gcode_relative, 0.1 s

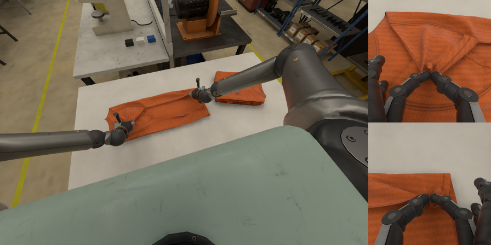R 651 -253 47, 71 0 -70, 0 -100 0, 0, tips 0 -9 145, 23 77 145, 0 8 147, -23 78 145. L 541 218 48, 70 0 -72, 1 -100 1, 0, tips 0 10 145, 23 -78 145, 0 -6 148, -23 -78 145. Base. Camera 116 -18 740, 42 -13 -90, -29 -96 0

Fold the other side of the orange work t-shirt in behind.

T1 G91 G1 X-1.3 Y-0.3 Z-0.3
T2 G91 G1 X-4.2 Y0.3 Z0.8 A-0.1 B0.5 C0.0 S0.0
